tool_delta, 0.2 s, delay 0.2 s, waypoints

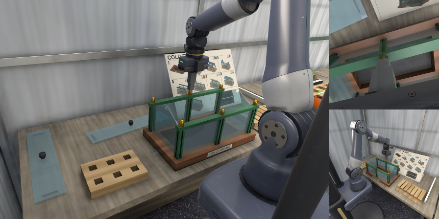R 122 317 821, 0 100 0, 85 0 53, 0. Base. Camera 504, 3 46 89, 100 -6 0

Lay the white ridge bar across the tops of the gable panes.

R500500466500500500501 B500500500
